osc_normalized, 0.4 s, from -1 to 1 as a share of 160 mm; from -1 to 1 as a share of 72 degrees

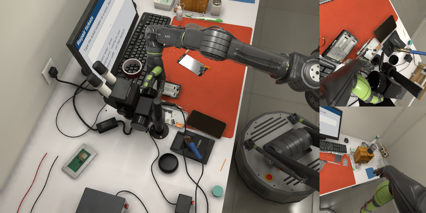R 359 27 1214, 0 0 -100, 100 0 0, 96, tips 15 -12 123, 21 106 124, 4 106 125, -13 107 122, -28 104 102. L 342 646 913, -62 77 -16, 16 32 93, 76, tips 16 -1 125, 24 -92 126, 6 -92 125, -10 -41 66, -22 -39 60. Camera -254 903 1926, 45 -22 -87, -49 -87 -3

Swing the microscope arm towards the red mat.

[0.002, 0.001, -0.001, 0.000, 0.000, 0.000, -1.00, 0.000, 0.000, 0.000, 0.000, 0.000, 0.000, 0.000, 0.000, 0.000, 0.000, 0.000, 0.000, 0.000, 0.000, 0.000, 0.007, 0.006, 0.001, 0.000, 0.000, 0.000, -0.60, 0.000, 0.000, 0.000, 0.000, 0.000, 0.000, 0.000, 0.000, 0.000, 0.000, 0.000, 0.000, 0.000, 0.000, 0.000]
